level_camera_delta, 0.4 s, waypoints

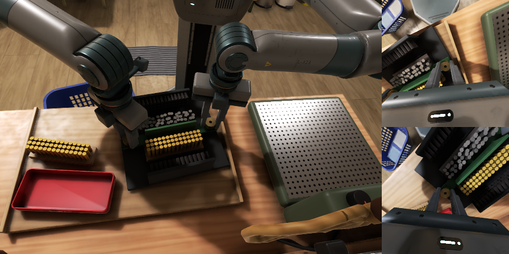R -115 519 277, 0 100 0, 77 0 -63, 31. L 107 520 341, 0 100 0, 99 0 -11, 29. Base. Camera 590, 8 85 53, 100 -10 0

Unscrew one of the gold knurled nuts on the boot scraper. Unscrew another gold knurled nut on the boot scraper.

R500499501500385500470 L500499501500385500472 B500500500
